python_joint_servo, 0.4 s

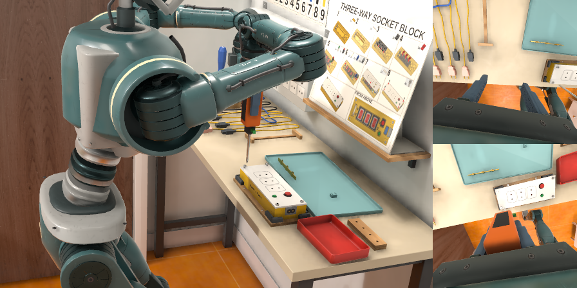R joints 104 -6 -92 83 -76 88 -92, 376 124 226, 1 1 -100, 0 -100 -1, 42. L joints 98 67 -93 104 94 -93 27, 441 342 194, 1 0 -100, -18 -98 0, 72. Torso joints 390. Base. Camera -215 -1203 732, 33 86 -39, 94 -33 6
right.servo_j([1.817, -0.105, -1.612, 1.449, -1.326, 1.529, -1.601])
right.gripper.move(0.042)
left.servo_j([1.714, 1.167, -1.631, 1.814, 1.638, -1.620, 0.468])
left.gripper.move(0.072)
torso.move(0.390)
base.move(0.000, 0.000, 0.000)

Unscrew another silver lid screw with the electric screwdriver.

right.servo_j([1.836, 0.158, -1.627, 1.718, -1.320, 1.515, -1.599])
right.gripper.move(0.029)
left.servo_j([1.712, 1.167, -1.632, 1.815, 1.637, -1.619, 0.469])
